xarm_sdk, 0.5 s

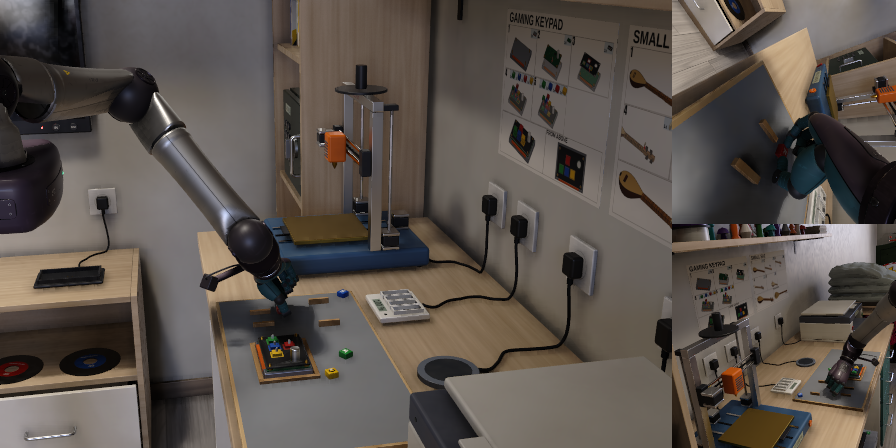R 530 207 794, 46 2 -89, -5 100 0, 6, tips 18 31 106, 18 61 107, 6 43 72, -10 40 64, -21 40 58. Base. Camera 312 -1215 1441, 21 93 -31, 98 -22 0
arm.set_servo_cartesian([529.7, 206.8, 794.0, -180.0, 27.7, -177.3])
arm.set_gripper_position(50)
arm.move_thumb(17.5, 31.5, 105.8)
arm.move_index(18.4, 60.8, 107.4)
arm.move_middle(6.2, 43.4, 72.2)
arm.move_ring(-9.8, 39.9, 64.0)
arm.move_little(-21.5, 39.5, 58.2)
base.move(0.0, 0.0, 0.0)

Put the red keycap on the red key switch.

arm.set_servo_cartesian([527.7, 189.0, 845.6, -179.9, 27.7, -185.9])
arm.set_gripper_position(0)
arm.move_thumb(18.5, 37.1, 103.9)
arm.move_index(19.3, 54.3, 105.4)
arm.move_middle(6.2, 43.4, 66.5)
arm.move_ring(-9.7, 39.8, 58.5)
arm.move_little(-20.9, 40.0, 53.8)
base.move(0.1, 0.1, 0.0)
